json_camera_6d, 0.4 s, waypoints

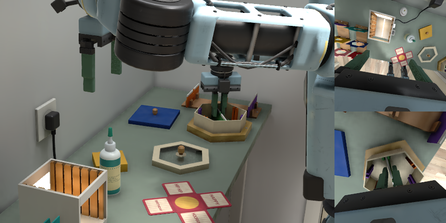R 155 2 1685, -4 93 36, 98 -3 18, 14. L -123 -68 1074, -4 93 37, 33 -33 88, 110. Base. Camera 661, 4 -93 -37
{"right": {"position": [0.155, 0.002, 1.685], "rotation": [-0.179, -0.364, 0.914, 0.983, -0.029, 0.181], "gripper": 0.014}, "left": {"position": [-0.123, -0.068, 1.074], "rotation": [-0.942, -0.160, 0.294, 0.332, -0.333, 0.882], "gripper": 0.110}, "base": [0.000, 0.000, 0.000]}

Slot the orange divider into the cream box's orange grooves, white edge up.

{"right": {"position": [0.155, -0.026, 1.678], "rotation": [-0.171, -0.366, 0.915, 0.985, -0.026, 0.173], "gripper": 0.014}, "left": {"position": [-0.123, -0.067, 1.074], "rotation": [-0.942, -0.159, 0.295, 0.332, -0.333, 0.882], "gripper": 0.110}, "base": [0.000, 0.000, 0.000]}
